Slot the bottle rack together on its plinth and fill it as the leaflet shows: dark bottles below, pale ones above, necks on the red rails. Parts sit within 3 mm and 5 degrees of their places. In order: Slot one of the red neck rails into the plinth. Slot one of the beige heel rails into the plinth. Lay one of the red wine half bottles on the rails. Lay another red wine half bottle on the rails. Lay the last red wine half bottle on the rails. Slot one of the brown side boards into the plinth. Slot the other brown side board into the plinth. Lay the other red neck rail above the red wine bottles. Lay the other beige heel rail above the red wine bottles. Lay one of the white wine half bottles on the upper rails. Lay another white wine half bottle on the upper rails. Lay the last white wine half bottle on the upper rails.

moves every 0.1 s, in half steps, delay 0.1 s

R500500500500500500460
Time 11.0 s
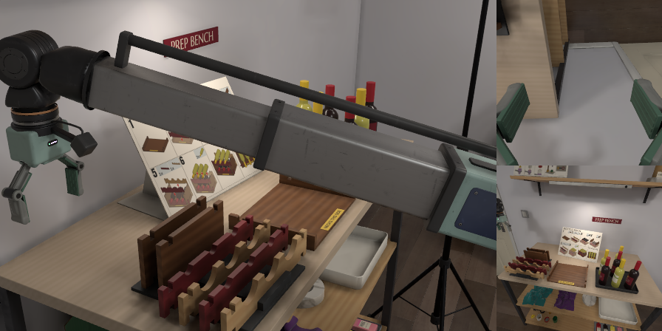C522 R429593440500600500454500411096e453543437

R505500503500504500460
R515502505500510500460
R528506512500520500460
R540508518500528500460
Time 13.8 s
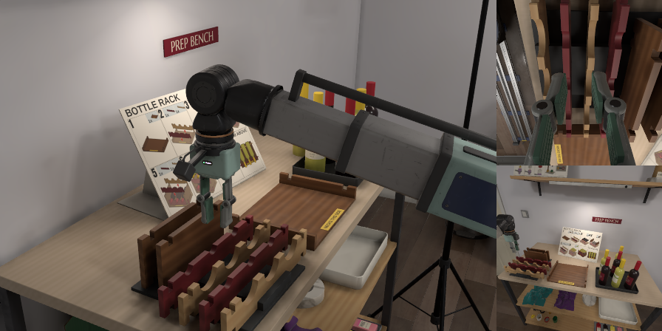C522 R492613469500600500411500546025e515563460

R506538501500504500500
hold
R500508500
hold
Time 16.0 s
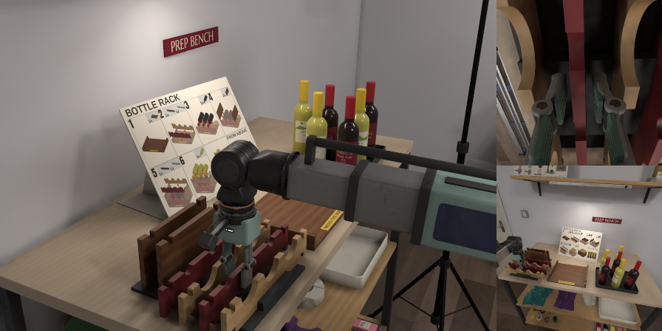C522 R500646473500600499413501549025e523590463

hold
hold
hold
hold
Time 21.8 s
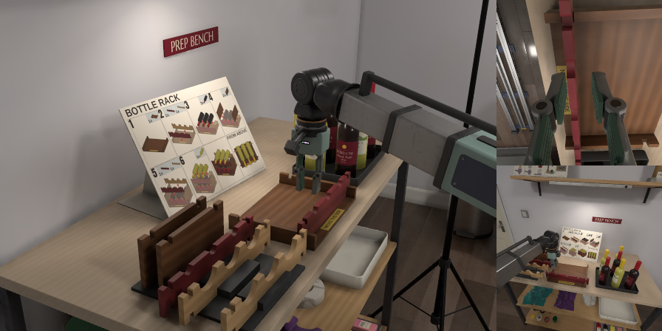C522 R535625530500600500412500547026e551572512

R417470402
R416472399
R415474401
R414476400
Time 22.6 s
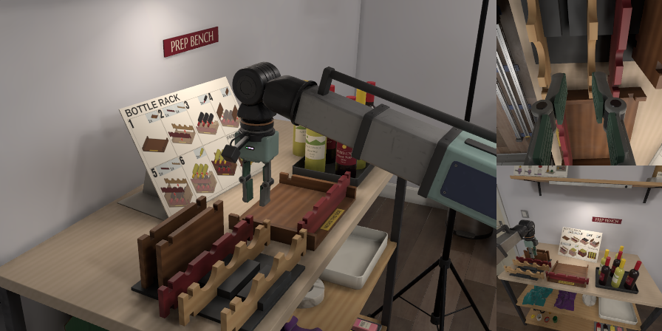C522 R505616495500600500412500548026e526564483

R421496408498502499500
R432510421
R445524436
R465536458
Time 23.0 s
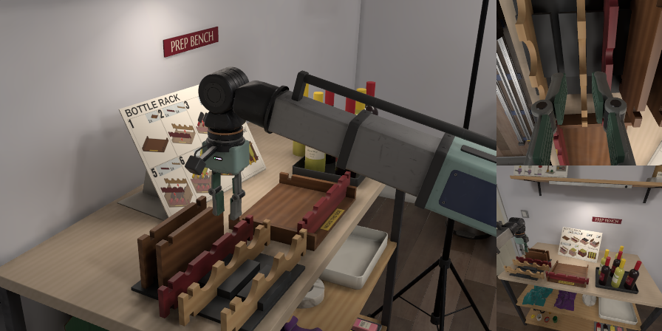C522 R493617481500600500413500549026e514565471

R482540478
R493528492
R498514499
hold
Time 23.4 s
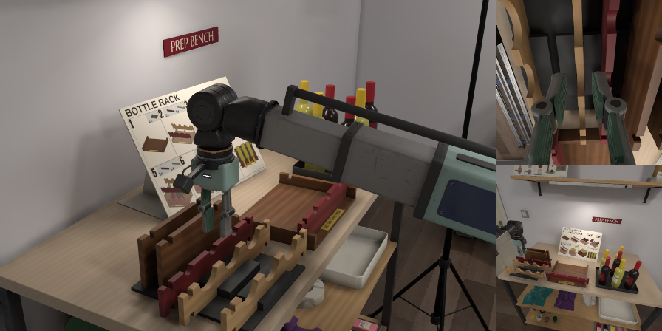C522 R490622478500600500413500549026e512570468

hold
hold
R500524500
R503548499
R503576499502498501500
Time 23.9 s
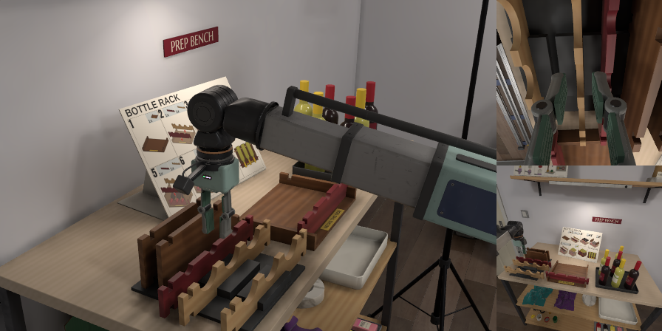C522 R490624478500600500413500549026e513573468

R503588499
R500588500
R500578500
R500558500
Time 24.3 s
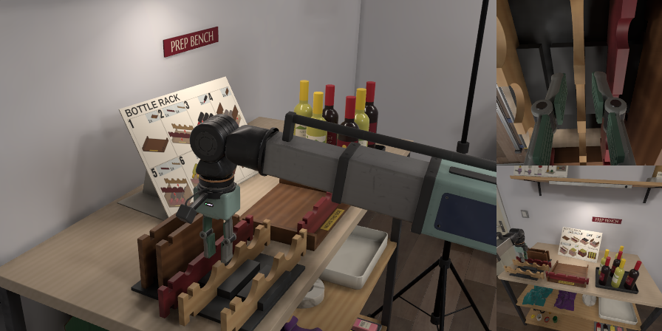C522 R490640478500600500412500548026e513585468

R500540500
R500522500
hold
hold
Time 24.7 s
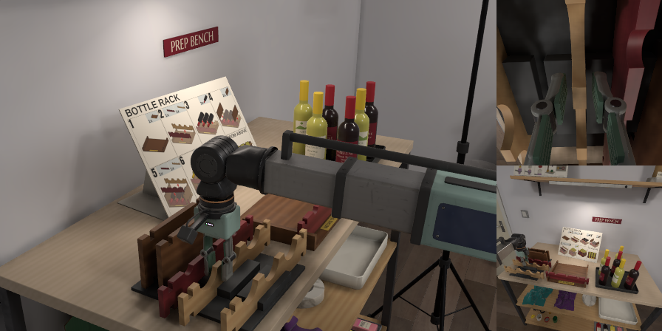C522 R490646478500600500412500548026e514590468

R500500500500500500475
hold
hold
hold
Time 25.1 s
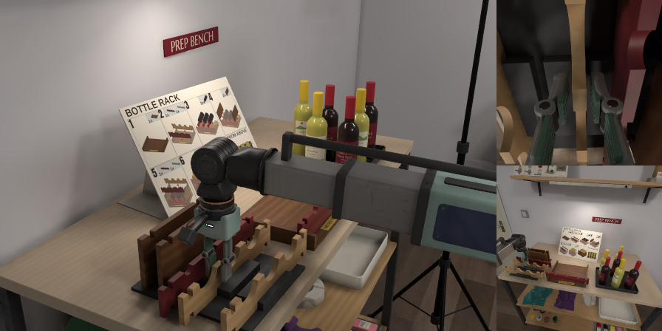C522 R490646478500600500412500548012e514590468

hold
hold
R500482500
R499462502
R501436507
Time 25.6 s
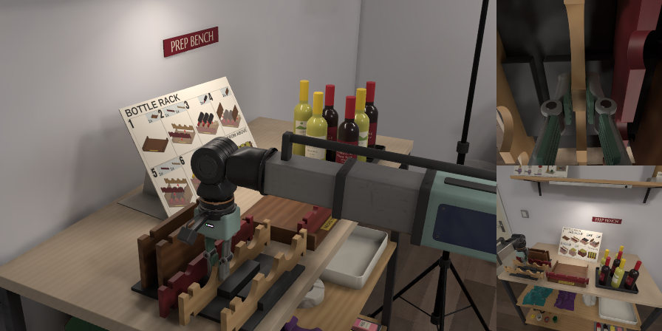C522 R490643478500600500412500548012e514588468

R506420519
R515422550500498500500
R527434583
R536454610
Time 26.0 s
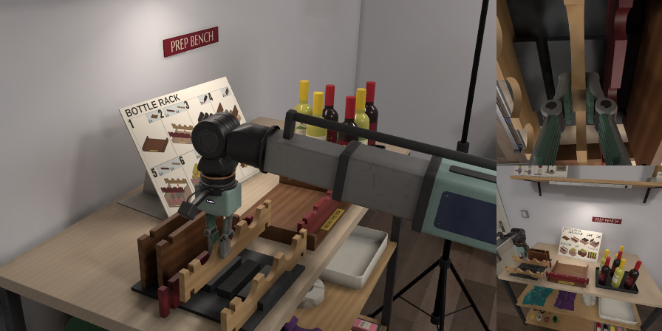C522 R492631483499600500412499548012e515577474

R539470623500498500500
R541480626501496498500
R542486629
R543490627503496499500
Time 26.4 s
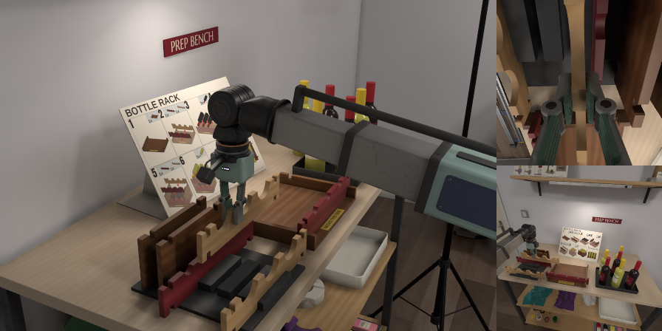C522 R500626507500600500411500546012e520573494

R543492627
R541494628
R540494630500498500500
R535498630
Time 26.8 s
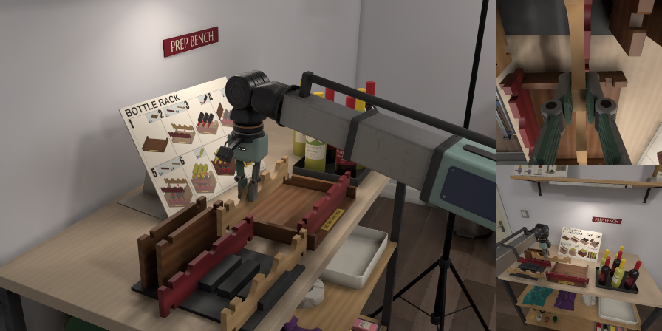C522 R507625530499600500411500545012e526572514

R531500630
R524508626
R516514620503502499500
R508526603503504499500
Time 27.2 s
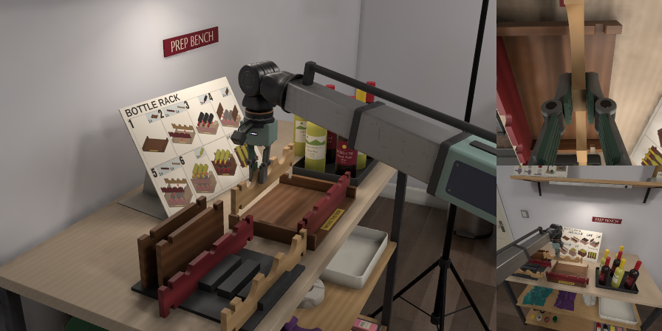C522 R511626552499600500410500544012e529572534

R501534581
R500540549
R501540525
R501528507500500500500
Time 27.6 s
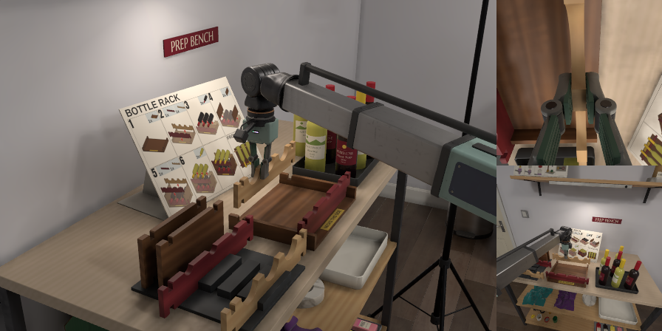C522 R512632563500600500411500546012e528578544

hold
hold
hold
hold
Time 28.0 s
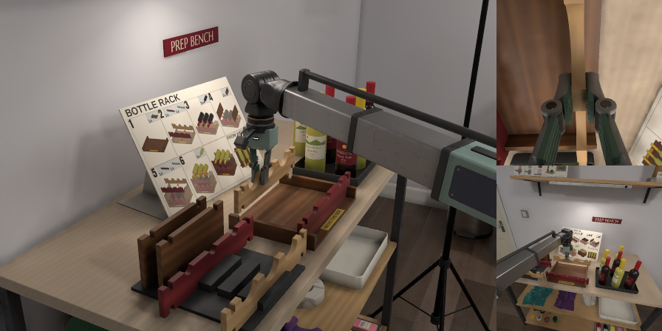C522 R512634563500600500411500546012e528580545

R501508498
R501518498501502498500
R501524498
R500524500
R500526500
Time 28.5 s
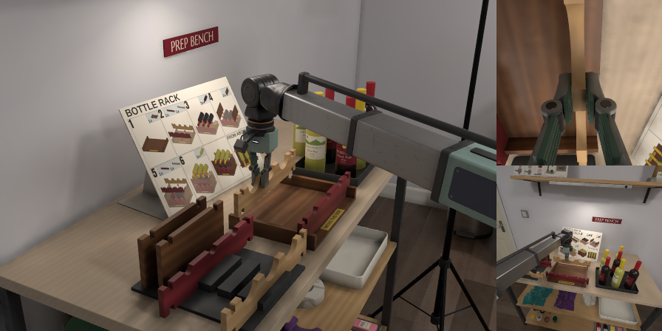C522 R512638563500600500412500547012e528583544

R500530500
R500530500
R500528500
R500524500
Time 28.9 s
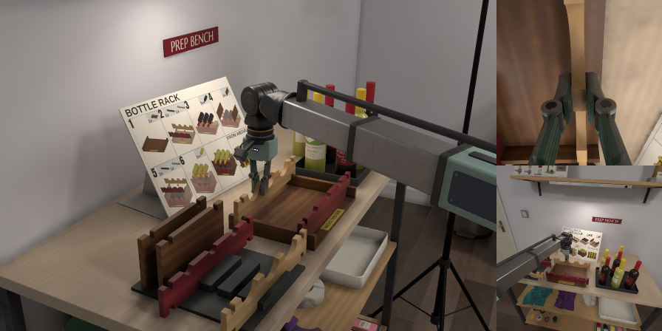C522 R512643563500600500412500547012e528587544

R500518500
R500510500
R500504500
hold
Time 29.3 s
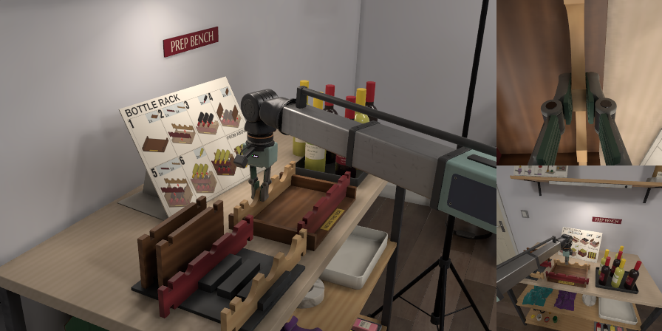C522 R512645563500600500412500547012e528589544

hold
R500504500500500500513
hold
hold
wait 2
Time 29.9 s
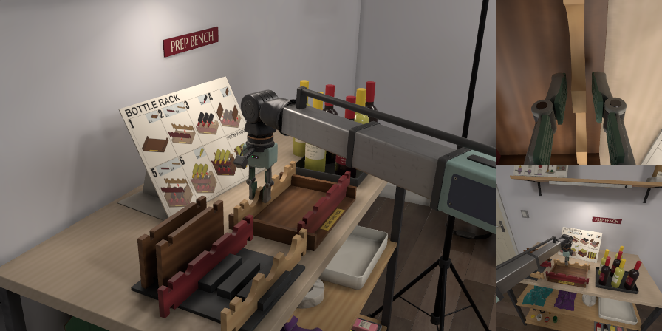C522 R512646563500600500412500547025e528590544

hold
R500478500
R500456500
R504426504500502500500
R511408510504504497500
